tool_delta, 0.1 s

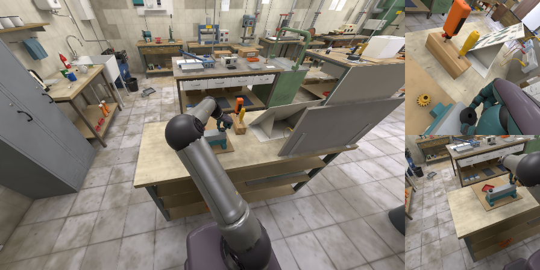R 130 556 634, -1 100 -1, 92 1 38, 14, tips 16 25 124, 15 64 125, 6 44 65, -9 40 58, -21 40 53. Base. Camera 708, 0 69 72, 100 0 0

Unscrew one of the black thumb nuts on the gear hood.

R500499501498500431486t500514497i502487496m500500498r500501499l500501499 B500500500
